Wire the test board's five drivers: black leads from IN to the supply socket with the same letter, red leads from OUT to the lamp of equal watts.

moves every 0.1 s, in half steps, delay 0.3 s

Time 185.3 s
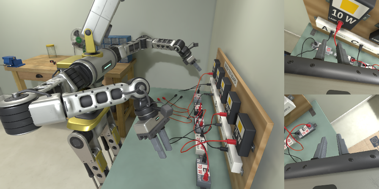C526 R520599350539588473443500418027e431554339 L594596533568573504506500400027e502557579

L457558512500462502500
L459558512500462500500
L461560510498464500500
L463562510498464500500
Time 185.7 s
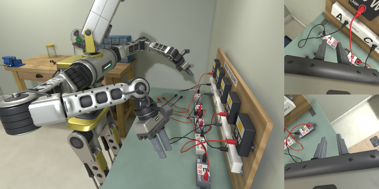C526 R520599350539588473443500418027e431554339 L584606536565573521530500405027e502559579

L465564510500464502500
L471566509500464502500e529516473
L477568508500464500500
L481566510500464500500
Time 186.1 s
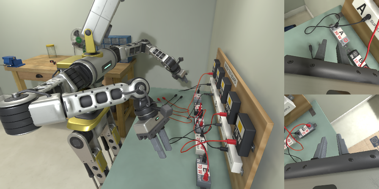C526 R520599350539588473443500418027e431554339 L576619539556574537555500417027e505563577

L489556507498472500500
L494544505498482500500
L498524502
hold
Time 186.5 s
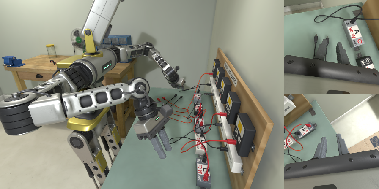C526 R520599350539588473443500418027e431554339 L570634541544574551576500435027e511567570

L500500500500500500500
hold
L502504502
L514526519500504500500
L524550534500506500500
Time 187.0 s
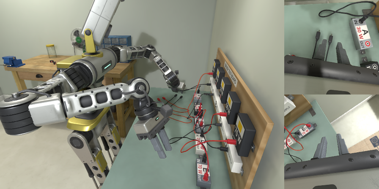C526 R520599350539588473443500418027e431554339 L569640541540574554581500441027e513570568

L519554530
L512542517
L507528505
L502516502e505500493
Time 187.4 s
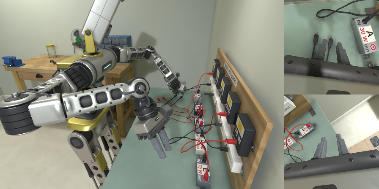C526 R520599350539588473443500418027e431554339 L573647546541574553580500439027e513572568

L500508500
hold
hold
L500500500500500500473
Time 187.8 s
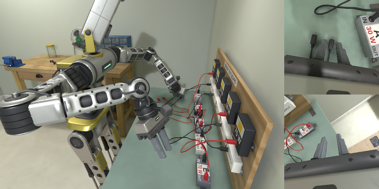C526 R520599350539588473443500418027e431554339 L574653548541574553579500439027e513574567

hold
hold
hold
hold
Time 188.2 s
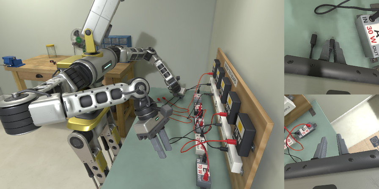C526 R520599350539588473443500418027e431554339 L574653547541574553579500439012e514574567

hold
L500478500492494499500
L500460498484486498500
L502458498478480496500
L502466498475478494500
L502468496473478493500
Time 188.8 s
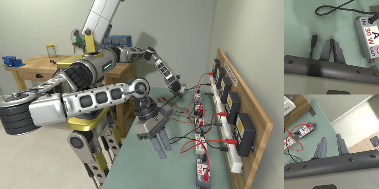C526 R520599350539588473443500418027e431554339 L574649547539577550582495443012e512572569

L501468494473478491500
L503466494473478491500
L503466494473478491500
L505464491473478489500
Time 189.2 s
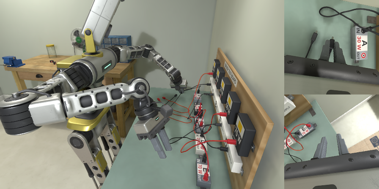C526 R520599350539588473443500418027e431554339 L574641546536584541590481460012e508570573

L505462489472478487500
L507462485472480487500
L508462481472482487500
L510460477472482485500
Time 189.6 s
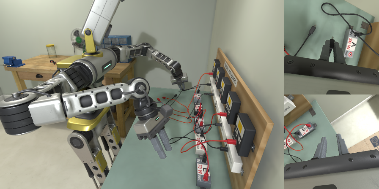C526 R520599350539588473443500418027e431554339 L575634545537588530593469479012e505568576

L513460472472482485500
L516462464471484489500
L522466456467488489500
L525476451465490492500
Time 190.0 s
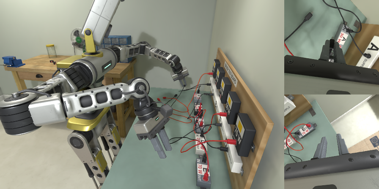C526 R520599350539588473443500418027e431554339 L577626540543589517590456500012e501566580

L527488447465492496500e513496491
L529502445466494499500
L529512449464498504500
L525522453464500506500
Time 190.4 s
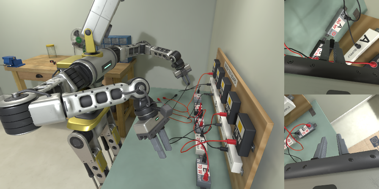C526 R520599350539588473443500418027e431554339 L582619530548588499586453520012e501566580

L524524459464500506500
L522528464465500508500
L521530468465500510500
L519532474465500512500
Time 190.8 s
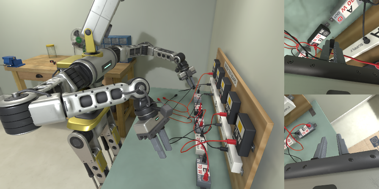C526 R520599350539588473443500418027e431554339 L587623519545586476587463533012e505567576

L518532478465500512500
L516534480465500512500
L514536484465500512500
L513536489471498509500
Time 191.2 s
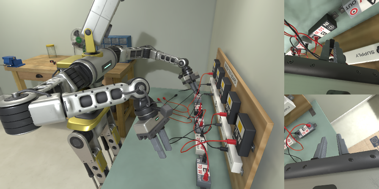C526 R520599350539588473443500418027e431554339 L592629513539580454589480541012e508572573

L511532493479498506500
L508518497488498503500
L502506498
hold
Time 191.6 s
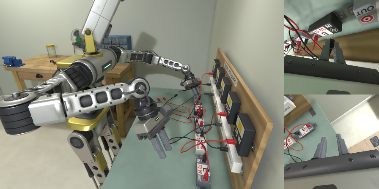C526 R520599350539588473443500418027e431554339 L595637510533570436590498544012e511581568

hold
hold
L498508502
L498514502
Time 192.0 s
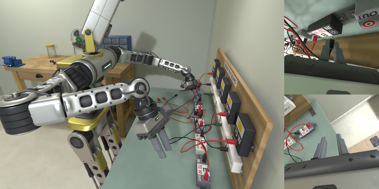C526 R520599350539588473443500418027e431554339 L596639509533568434589500545012e511583567

L500516500502500502500
L500512500
L500510500500500500500
L500510500
L500516500
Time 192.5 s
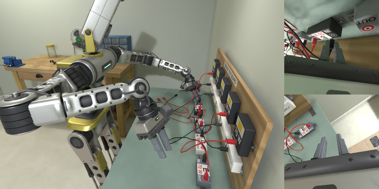C526 R520599350539588473443500418027e431554339 L596641510532569435590500545012e511584566

L500526500
L500530502
L500532502
L500540502
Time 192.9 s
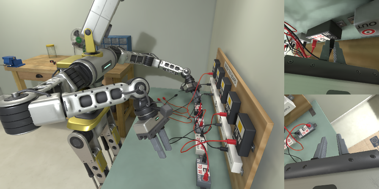C526 R519599350539588473443500418027e431554339 L596643509533568434590500544012e511585565

L500548502
L500550502
L500546502
L500524502
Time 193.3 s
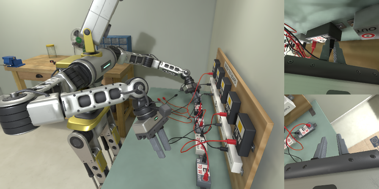C526 R519599350539588473443500418027e431554339 L596644510533566433590500544012e511587564

L500502500
L500498500
hold
hold
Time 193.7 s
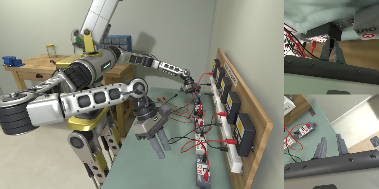C526 R519600350539588473443500418027e431554339 L596644510534566433590500544012e511587565

L500498502
hold
hold
L500502502500500500504
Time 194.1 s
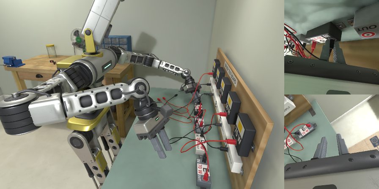C526 R520599350539588473443500418027e431554339 L596644509532569435590500544012e512586565

L500506502500500500512
hold
L498498502
L488474519
L478452538502502500500
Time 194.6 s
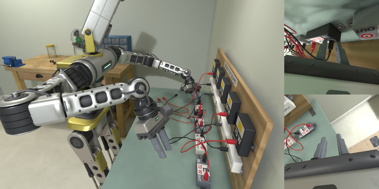C526 R520599350539588473443500418027e431554339 L596645510532569435590500545024e512586565

L474448545508508503500
L474458541517514508503
L479468534523518512500
L483474528527522511500
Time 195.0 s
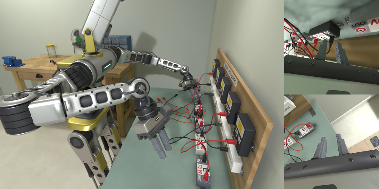C526 R520599350539588473443500418027e431554339 L592638516532570435590499543024e509583570

L483476526529524511500
L480478524529522509500
L480480524529522507500
L478480524531522505500
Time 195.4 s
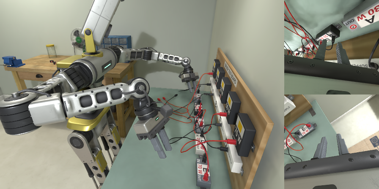C526 R520599350539588473443500418027e431554339 L588631523517582446595500530027e509576571

L476480525531522505500
L476480525531522505500
L474484525530522503500
L472488523530522501500
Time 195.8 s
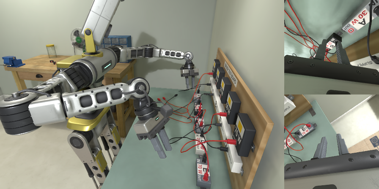C526 R520599350539588473443500418027e431554339 L583626528505593464599499513027e512571570

L470492525530522499500
L470494525530522499500
L470500525530522497500
L470504525530522497500
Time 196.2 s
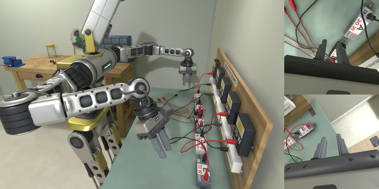C526 R520599350539588473443500418027e431554339 L578623534500599486600500496027e512567570

L470508525530522495500
L472510523529522493500e488490515
L474514523529522493500
L474518521527522491500
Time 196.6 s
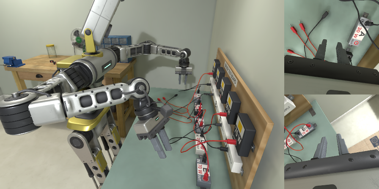C526 R520599350539588473443500418027e431554339 L570623540503599512597500477027e509565573

L474522521527522491500
L478524520527522489500
L482528518527522487500
L486532516527522485500
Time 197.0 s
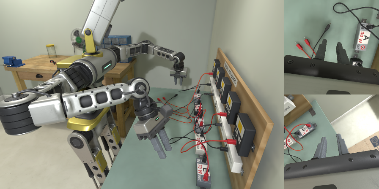C526 R520599350539588473443500418027e431554339 L565626544512595529593500463027e506564576

L489534513527522485500
L493534511525522485500
L497536508521518486500
L499534506515514488500
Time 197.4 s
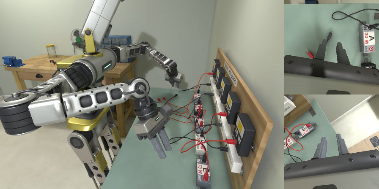C526 R520599350539588473443500418027e431554339 L562633548528585545585500448027e503566578

L500520502509508493500
L500506500
hold
hold
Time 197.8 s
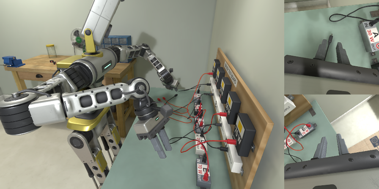C526 R520599350539588473443500418027e431554339 L561640550542575552578500437027e503570578

L514526519500510500500
L526552534500518500500
L521556532500512500500
L514544517
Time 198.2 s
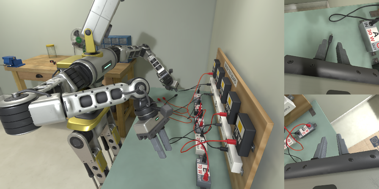C526 R520599350539588473443500418027e431554339 L562642551544574551576500435027e503571578

L507528505498502500500
L502516502
L500508502500500500500
hold
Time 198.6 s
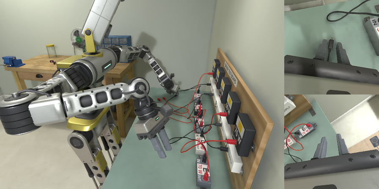C526 R520599350539588473443500418027e431554339 L565652555546574549572500431027e503573578

hold
L500500500500500500473
hold
hold
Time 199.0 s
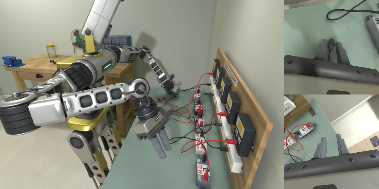C526 R520599350539588473443500418027e431554339 L566653556547574548572500431027e503574578

hold
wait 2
L499470494500504498500e493482509
L501436488498510498500
L503416474496518496500
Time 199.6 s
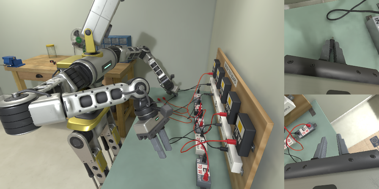C526 R520599350539588473443500418027e431554339 L566653556547574548572500430012e503574578

L508410457493524495500
L510414441493526495500
L511424427493526495500
L512434416493526495500
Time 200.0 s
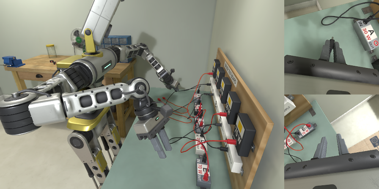C526 R520599350539588473443500418027e431554339 L566639551553574541564497424012e499569581

L513442410493526495500e526484483
L514450404492526497500e536484476
L514458400492526497500e537486470
L514464398492526497500e541488466
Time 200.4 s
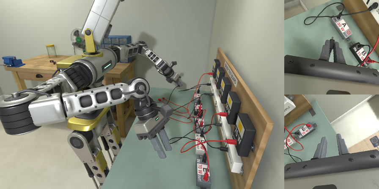C526 R520599350539588473443500418027e431554339 L568623535563573526548490413012e498566582

L513472396492526497500e542492461
L513482394492526497500e544494455
L515492394490526497500e541496454
L515498392490526497500
